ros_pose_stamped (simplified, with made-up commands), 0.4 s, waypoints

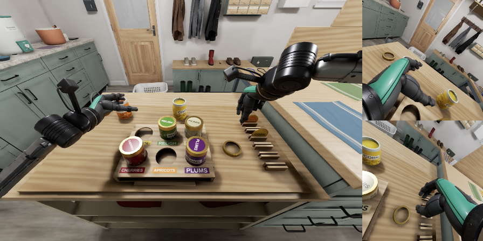R 507 -213 167, 0 0 -100, 97 -26 0, 27, tips 15 26 125, 23 68 126, 6 67 126, -10 40 66, -22 40 59. L 572 207 178, 63 -69 -35, -74 -67 -1, 96, tips 15 12 123, 21 -106 124, 4 -106 126, -12 -107 122, -28 -104 103. Base. Head 0 30. Camera 179 0 435, 75 0 -66, 0 -100 0
right_pose: {position: {x: 0.5066, y: -0.2131, z: 0.1666}, orientation: {x: -0.794, y: -0.608, z: -0.002, w: 0.001}}
right_gripper: {position: 0.0270}
right_thumb: {thumb_x: 0.0152, thumb_y: 0.0256, thumb_z: 0.1245}
right_index: {index_x: 0.0233, index_y: 0.0680, index_z: 0.1257}
right_middle: {middle_x: 0.0062, middle_y: 0.0671, middle_z: 0.1258}
right_ring: {ring_x: -0.0097, ring_y: 0.0404, ring_z: 0.0663}
right_little: {little_x: -0.0216, little_y: 0.0396, little_z: 0.0590}
left_pose: {position: {x: 0.5718, y: 0.2072, z: 0.1785}, orientation: {x: 0.751, y: -0.337, z: 0.520, w: 0.228}}
left_gripper: {position: 0.0960}
left_thumb: {thumb_x: 0.0154, thumb_y: 0.0121, thumb_z: 0.1225}
left_index: {index_x: 0.0210, index_y: -0.1059, index_z: 0.1241}
left_middle: {middle_x: 0.0040, middle_y: -0.1059, middle_z: 0.1258}
left_ring: {ring_x: -0.0122, ring_y: -0.1067, ring_z: 0.1221}
left_little: {little_x: -0.0283, little_y: -0.1038, little_z: 0.1026}
base: {forward: 0.0000, left: 0.0000, turn_left: 0.000}
head: {pan: 0.001, tilt: 0.524}

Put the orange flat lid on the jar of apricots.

right_pose: {position: {x: 0.5569, y: -0.3002, z: 0.1526}, orientation: {x: -0.735, y: -0.678, z: -0.001, w: -0.007}}
right_gripper: {position: 0.0196}
right_thumb: {thumb_x: 0.0152, thumb_y: 0.0269, thumb_z: 0.1245}
right_index: {index_x: 0.0233, index_y: 0.0645, index_z: 0.1255}
right_middle: {middle_x: 0.0062, middle_y: 0.0652, middle_z: 0.1246}
right_ring: {ring_x: -0.0107, ring_y: 0.0404, ring_z: 0.0663}
right_little: {little_x: -0.0216, little_y: 0.0386, little_z: 0.0600}
left_pose: {position: {x: 0.6075, y: 0.2962, z: 0.1564}, orientation: {x: 0.794, y: -0.215, z: 0.550, w: 0.144}}
left_thumb: {thumb_x: 0.0154, thumb_y: 0.0125, thumb_z: 0.1224}
left_index: {index_x: 0.0209, index_y: -0.1056, index_z: 0.1240}
left_middle: {middle_x: 0.0041, middle_y: -0.1060, middle_z: 0.1258}
left_ring: {ring_x: -0.0122, ring_y: -0.1059, ring_z: 0.1219}
left_little: {little_x: -0.0282, little_y: -0.1043, little_z: 0.1026}
